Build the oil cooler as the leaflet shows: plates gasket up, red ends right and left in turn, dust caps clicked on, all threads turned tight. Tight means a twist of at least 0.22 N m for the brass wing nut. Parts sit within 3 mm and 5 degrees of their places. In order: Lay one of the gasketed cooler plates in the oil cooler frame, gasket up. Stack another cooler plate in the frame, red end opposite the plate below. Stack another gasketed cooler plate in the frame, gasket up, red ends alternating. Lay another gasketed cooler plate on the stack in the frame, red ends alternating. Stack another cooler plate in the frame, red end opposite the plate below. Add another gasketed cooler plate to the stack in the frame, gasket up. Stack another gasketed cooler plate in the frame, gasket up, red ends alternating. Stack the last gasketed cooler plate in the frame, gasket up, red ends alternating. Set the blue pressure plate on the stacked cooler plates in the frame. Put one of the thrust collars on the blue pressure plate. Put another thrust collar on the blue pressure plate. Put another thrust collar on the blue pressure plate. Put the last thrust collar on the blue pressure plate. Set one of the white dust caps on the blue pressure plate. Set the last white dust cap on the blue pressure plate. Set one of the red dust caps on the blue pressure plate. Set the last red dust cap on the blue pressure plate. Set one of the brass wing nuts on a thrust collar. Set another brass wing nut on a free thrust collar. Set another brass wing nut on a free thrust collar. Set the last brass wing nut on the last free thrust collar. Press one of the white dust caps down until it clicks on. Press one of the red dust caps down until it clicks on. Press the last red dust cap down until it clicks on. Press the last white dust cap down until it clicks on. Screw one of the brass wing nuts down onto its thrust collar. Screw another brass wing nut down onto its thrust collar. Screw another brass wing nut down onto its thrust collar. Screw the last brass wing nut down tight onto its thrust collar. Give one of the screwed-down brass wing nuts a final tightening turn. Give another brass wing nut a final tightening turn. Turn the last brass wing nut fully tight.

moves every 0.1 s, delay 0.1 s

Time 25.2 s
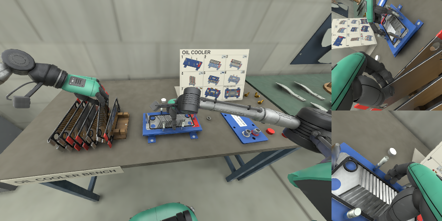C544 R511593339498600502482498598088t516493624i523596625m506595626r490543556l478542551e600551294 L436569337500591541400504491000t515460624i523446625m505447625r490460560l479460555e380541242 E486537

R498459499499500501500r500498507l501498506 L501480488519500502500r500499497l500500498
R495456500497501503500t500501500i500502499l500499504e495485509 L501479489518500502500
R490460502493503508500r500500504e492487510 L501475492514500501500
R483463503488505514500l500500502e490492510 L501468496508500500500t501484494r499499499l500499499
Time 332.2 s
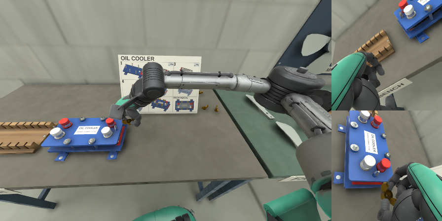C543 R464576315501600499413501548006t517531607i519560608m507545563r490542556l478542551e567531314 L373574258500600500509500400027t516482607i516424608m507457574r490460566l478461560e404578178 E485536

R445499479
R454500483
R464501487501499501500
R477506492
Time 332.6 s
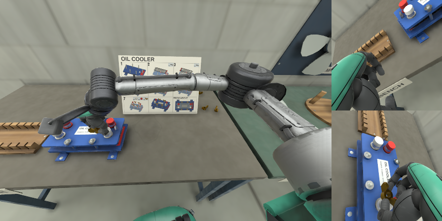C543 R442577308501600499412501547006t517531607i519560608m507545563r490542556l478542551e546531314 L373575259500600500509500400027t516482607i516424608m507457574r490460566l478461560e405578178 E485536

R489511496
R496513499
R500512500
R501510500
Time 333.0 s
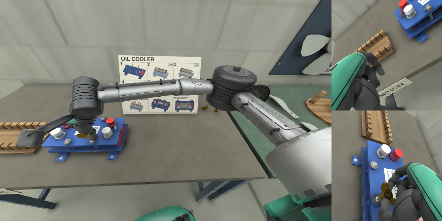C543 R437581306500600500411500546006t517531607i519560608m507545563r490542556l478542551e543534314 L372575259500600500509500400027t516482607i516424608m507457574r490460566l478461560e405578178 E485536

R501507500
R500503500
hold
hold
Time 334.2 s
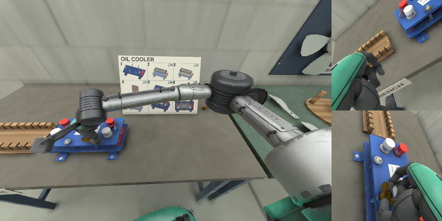C543 R437586307500600500415500553006t519531607i519560608m507545563r490543556l478542551e541535313 L372575259499600500509500400027t516482607i516424608m507457574r490460566l478461560e404578178 E485536

R500501499500531500500
R500501500499533500500e477499495
R500501500499533500500
R500501499500531499500
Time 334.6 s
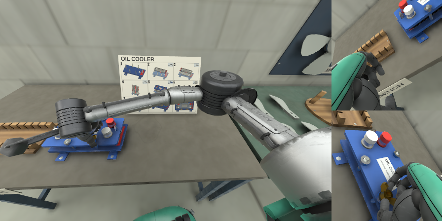C543 R438586306500600499446500584006t518531607i519560608m507545563r490543556l478542551e533535312 L372574258500600500509500400027t516482607i516424608m507457574r490460566l478461560e404578178 E485536

R500499500500520499500
R499497500
hold
R499497500
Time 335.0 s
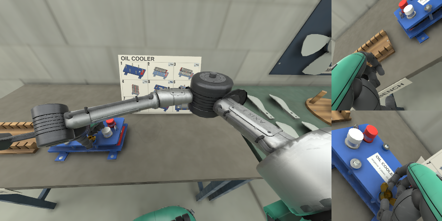C543 R438586306501600499462501592006t518531607i519560608m507545563r490543556l478542551e529535310 L373574258500600500509500400027t516482607i516424608m507457574r490460566l478461560e404578178 E485536

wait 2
R499499500t501504498i500495498
R499500500t500500499i500499500
R500501500t500499500i500501500
R500500500t500498500i500502500
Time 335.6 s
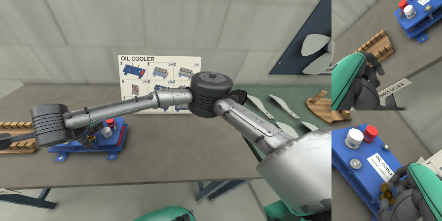C543 R438586306500600500462500592007t518530607i519560609m507545563r490543556l478542551e529536310 L372574258500600500509500400027t516482607i516424608m507457574r490460566l478461560e404578178 E485536

R500498500t500497500i500502499
R500495500t500497500i500503500
R500488500t499492500i499509499m500499504r500499504l501498502
R503481502t499493499i498510499m500498507l501497503
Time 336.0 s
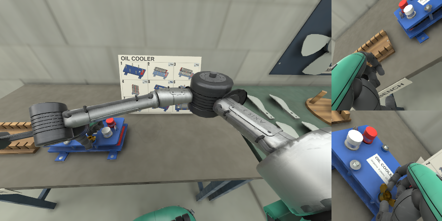C543 R438584306500600499462501592014t518526607i518565608m507544563r490542556l478541551e529535310 L373574258500600500509500400027t516482607i516424608m507457574r490460566l478461560e405578178 E485536

R520473513500499500500t499496499m500499509r500498507l500498505e522485508
R539469525500498500500i499503500l500499504e544484513
R552474532500496500500m500501505r500500504e558489512
R557483532500494500500r500500502l501500502e567495508
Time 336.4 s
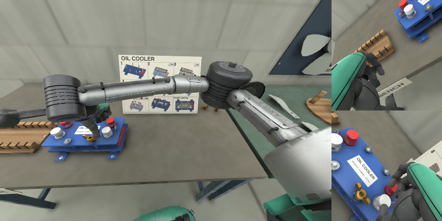C543 R451573315500600500459500591021t517522606i517572608m507543572r490541563l478539557e545529314 L373574258500600500509500400027t516482607i516424608m507457574r490460566l478461560e405578178 E485536

R560494530500493500500r500500502e571501501
R562501528500493499500l501500502e573505494
R563504528500493499500r500500502l500500502e573505486
R563506528500492500500e572506478
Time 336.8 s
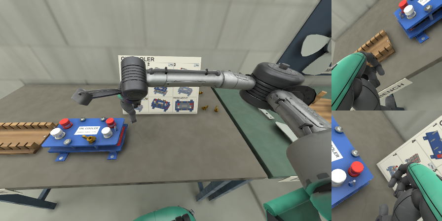C543 R477572327500600500450500586021t517522606i517572608m507544574r490541565l479539559e575531312 L372575258500600500509500400027t516482607i516424608m507457574r490460566l478461560e405578178 E485536

R563506529500492500500e566505472
R564506529500492499500e562503466
R564505529500492499500e554501463
R563504528500492500500e548500460
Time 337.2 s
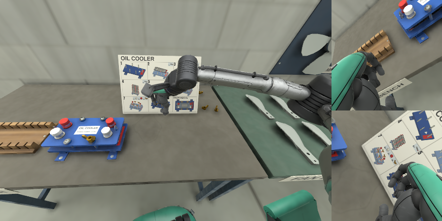C543 R503574339500600500439500580021t517522606i517572608m507544574r490541566l479539559e601532298 L372574258500600500509500400027t516482607i516424608m507457574r490460566l478461560e404578178 E485536

R563505528500492500500e540500461
R564504529500491500500
R564505529499491499500
R563504529500491499500
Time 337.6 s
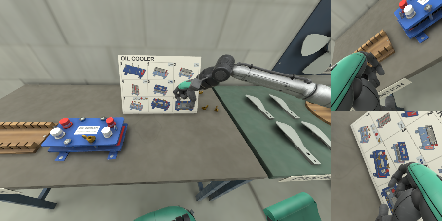C543 R530576350500600499430500572021t517522606i517572608m507544574r490541566l479539559e615532283 L373574258500600500509500400027t516482607i516424608m507457574r490460566l478461560e404578178 E485536

R562503529500490499500
R563504529500490500500
R561504529500490500500
R557507528501490500500
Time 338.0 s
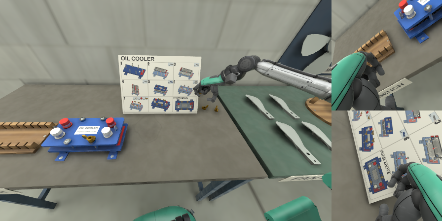C543 R557578362500600499421500561021t517522606i517572608m507544574r490541566l479539559e618532277 L373574258500600500509500400027t516482607i516424608m507457574r490460566l478461560e404578178 E485536

R542515526501491499500
R526525525500492499500
R504534521500494499500e486507520
R488537516500496499500e486506518
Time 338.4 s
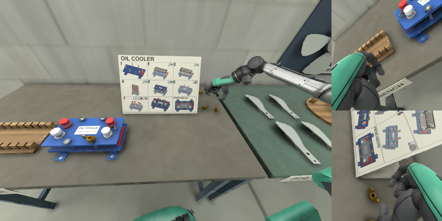C543 R568588373500600499415500552021t517522606i517572608m507544574r490541566l479539559e614535283 L372574258500600500509500400027t516482607i516424608m507457574r490460566l478461560e404578178 E485536

R486532510501497499500e489507513
R491525504
R497513501
R499504500
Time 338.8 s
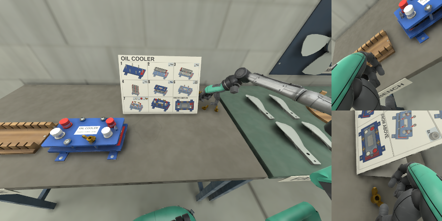C543 R564599375500600500413501550021t517522606i517572608m507544574r490541566l479539559e611537287 L373574258500600500509500400027t516482607i516424608m507457574r490460566l478461560e405578178 E485536

hold
hold
hold
R500509500500503500500
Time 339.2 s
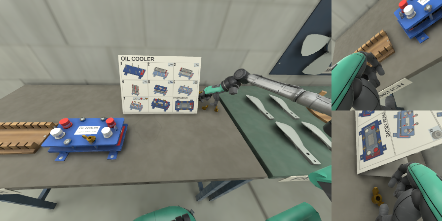C543 R564598375500600500413500550021t517522606i517572608m507544574r490541566l479539559e611537288 L373574258500600500509500400027t516482607i516424608m507457574r490460566l478461560e405578178 E485536

R500518500500506501500
R500521500500507501500
R499517500500505500500
R499514500
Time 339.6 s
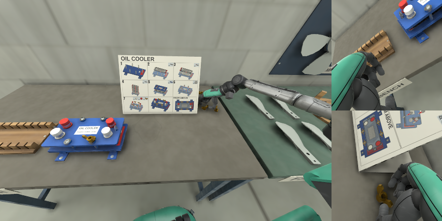C543 R564606375500600500418500557021t517522606i517572608m507544574r490541566l479539559e611539287 L372574258500600500509500400027t516482607i516424608m507457574r490460566l478461560e404578178 E485536

R500511500500501500500t500503500i500497500
R500507500t501505500i501495500
hold
R500500500i501495500
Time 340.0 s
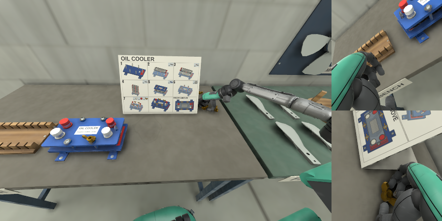C543 R564609376500600500418500557015t517526606i517568607m507544574r490541566l479539559e611540287 L372574258500600500509500400027t516482607i516424608m507457574r490460566l478461560e405578178 E485536

Rt500502500i500495500
Ri500495500
Rt500502500i500495500
Rt500503500i500495500
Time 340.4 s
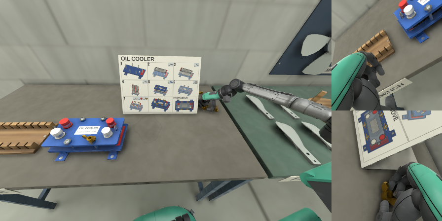C543 R564609376500600500418500557010t517528606i518562608m507544574r490541566l479539559e611540287 L373574258500600500509500400027t516482607i516424608m507457574r490460566l478461560e405578178 E485536

Rt500504500i500495500
Rt500502500i500500501
Rt500502498i500498498m500500499r500500499
Rt501505497i501495497m500500497r500500497l501500498
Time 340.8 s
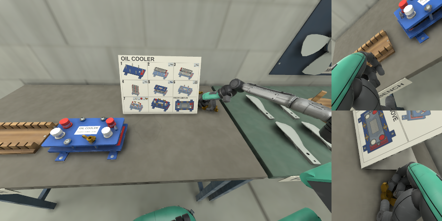C543 R564609376500600500418500557007t517530607i518561608m507544574r490541566l479539559e611540287 L373574258500600500509500400027t516482607i516424608m507457574r490460566l478461560e405578178 E485536

Rt501507496i502492495
Rm500500497r500500497l501501497
Rt501508497i502491496m500500497r500500497l501500497
Rm500500497
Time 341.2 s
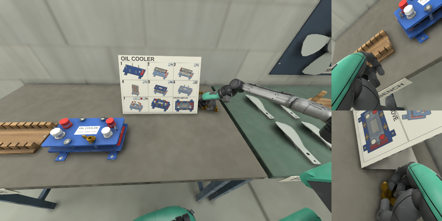C543 R564609376500600500418500557006t518531606i519560607m507544570r490541562l479539556e611540287 L373574258500600500509500400027t516482607i516424608m507457574r490460566l478461560e405578178 E485536

Rm500500497r500500497l500500498
Rm500500497r500500497l500500498
hold
R500496500m500500497r500501497l500501498
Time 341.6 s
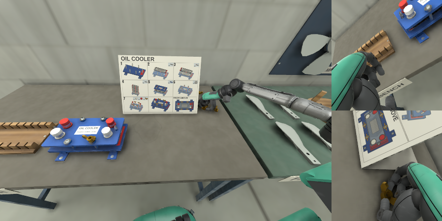C543 R564609376500600500418500557006t518531607i519560608m507544567r490541559l479539554e611540287 L372574258500600500509500400027t516482607i516424608m507457574r490460566l478461560e404578178 E485536

R502490497500502500500
R507479484500515500500i501490495m500500497
R511469469500528500500m500501498r499501498l500501499
R503460463501530501500
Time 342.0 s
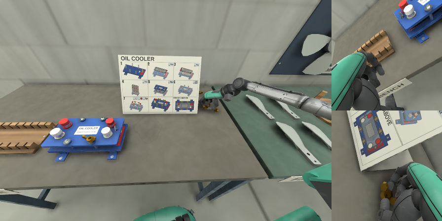C543 R567601369500600500431501573006t518531607i519560608m507544564r490542557l479540552e618535278 L373574258500600500509500400027t516482607i516424608m507457574r490460566l478461560e405578177 E485536

R489456466500524501500
R469462473499516500500
R452470479499511500500
R442477480499508500500
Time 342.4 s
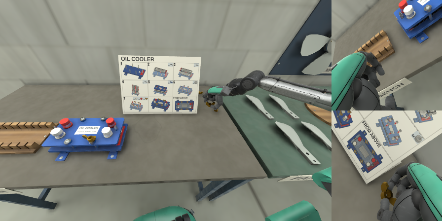C543 R556586357500600501453499588006t518531607i519560608m507545563r490542556l478541551e621532271 L372574259500600500509500400027t516482607i516424608m507457574r490460566l478461560e404578178 E485536

R439479480499507500500
R438482480499506500500e481500534
R437484481500505501500
R436488484500504501500
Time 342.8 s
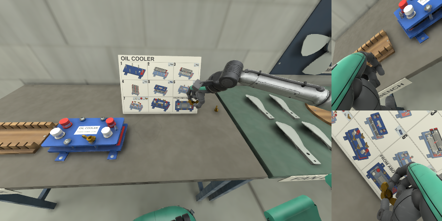C543 R533579350500600500460500592006t518531607i519560608m507545563r490542556l478541551e617532280 L373574258500600500509500400027t516482607i516424608m507457574r490460566l478461560e404578178 E485536

R434493486499504500500
R433497487499503500500
R433499488500502500500
R434499488e443500535
